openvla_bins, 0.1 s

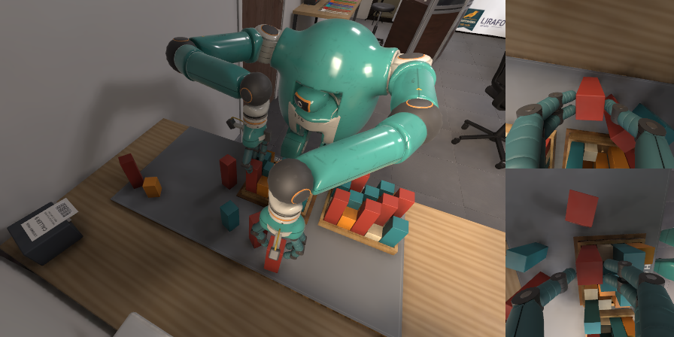R 4 -18 692, -1 67 74, 42 -66 62, 40, tips 0 -29 145, 12 28 146, -12 28 146. L 56 180 544, -2 68 73, -95 -25 21, 38, tips 0 28 145, 12 -27 147, -12 -27 146. Base. Camera 1406, 2 -68 -73

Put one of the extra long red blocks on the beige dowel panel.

121 123 122 128 126 126 110 128 128 128 128 128 128 128 128 128 128 128 128 128 128 128 41 128 129 128 128 129 128 128 129 128 128 128 128
